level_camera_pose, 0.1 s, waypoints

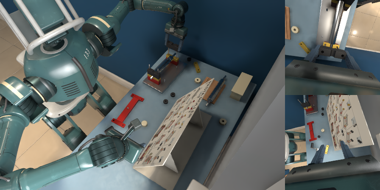R -71 672 312, 28 82 50, 84 5 -55, 50. L 114 804 936, -14 98 -12, -78 -3 62, 75. Base. Camera 950, -5 80 60, 100 7 0
R482668328528582550584505445050 L528701484486598488422497562075 B500500500

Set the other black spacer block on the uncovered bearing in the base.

R482668328528582550583506445050 L528701484486598488422497562065
